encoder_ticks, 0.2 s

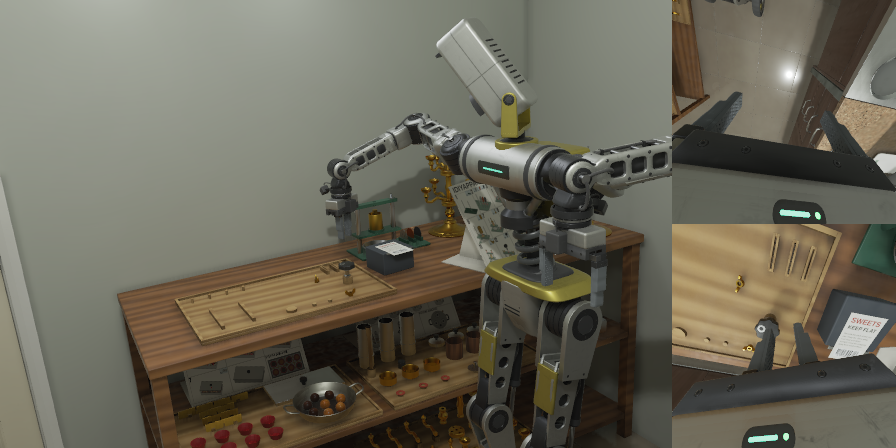R joints 58 106 -77 101 -85 71 58, 271 -553 156, 0 0 -100, -88 -47 0, 27. L joints 33 114 -30 118 110 -85 15, 286 443 299, 0 0 -100, 0 100 0, 110. Torso joints 487. Base. Camera 1091 1279 774, -38 -88 -28, -90 42 -9
2707,3251,1175,3201,1083,2857,2704,27,2426,3344,1708,3395,3301,1075,2218,110,487,0,0,2048

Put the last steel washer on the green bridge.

2702,3234,1183,3208,1072,2859,2627,27,2426,3345,1707,3395,3301,1076,2217,110,487,0,0,2048
